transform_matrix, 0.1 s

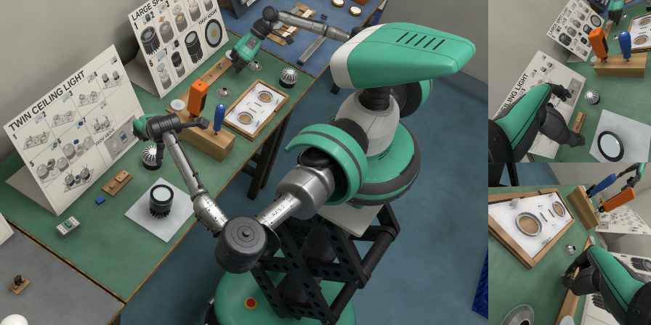R 560 -274 40, 26 5 -96, -19 98 0, 0, tips 15 38 124, 16 56 126, 7 45 65, -10 42 57, -22 41 53. L 447 321 222, 1 0 -100, -81 58 -1, 83, tips 15 2 125, 24 -95 125, 7 -96 125, -10 -41 66, -21 -39 59. Base. Camera -141 1099 1384, 25 -59 -77, -80 -57 18
right matrix: -0.945 -0.194 0.263 0.560 -0.186 0.981 0.055 -0.274 -0.268 0.003 -0.963 0.040; gripper: 0.000; thumb: 0.015 0.038 0.124; index: 0.016 0.056 0.126; middle: 0.007 0.045 0.065; ring: -0.010 0.042 0.057; little: -0.022 0.041 0.053
left matrix: -0.580 -0.815 0.007 0.447 -0.815 0.580 -0.001 0.321 -0.004 -0.006 -1.000 0.222; gripper: 0.083; thumb: 0.015 0.002 0.125; index: 0.024 -0.095 0.125; middle: 0.007 -0.096 0.125; ring: -0.010 -0.041 0.066; little: -0.021 -0.039 0.059
base: 0.000 0.000 0.000

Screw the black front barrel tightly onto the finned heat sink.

right matrix: -0.949 -0.158 0.274 0.564 -0.149 0.987 0.054 -0.259 -0.279 0.010 -0.960 0.068; thumb: 0.016 0.045 0.122; index: 0.017 0.049 0.123; middle: 0.007 0.045 0.064; ring: -0.010 0.042 0.058; little: -0.021 0.040 0.053
left matrix: -0.580 -0.815 0.008 0.447 -0.815 0.580 -0.001 0.321 -0.004 -0.007 -1.000 0.222; index: 0.024 -0.096 0.125; ring: -0.010 -0.040 0.066; little: -0.022 -0.040 0.059
